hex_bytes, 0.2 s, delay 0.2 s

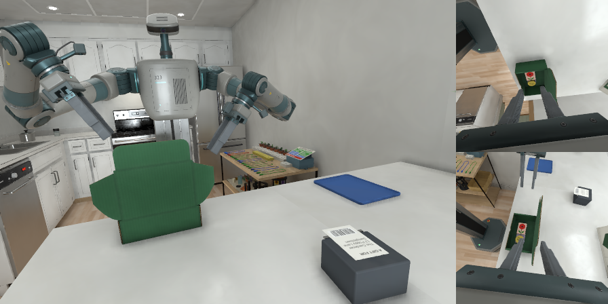R -331 67 623, 47 86 19, 32 3 -95, 45. L -60 159 778, -59 79 -17, 32 3 -95, 45. Base. Camera 1325, -1 22 98, 100 6 0

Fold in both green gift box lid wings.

7FB80D8ED800800800A6D7EC87C93B800800800A67800800800
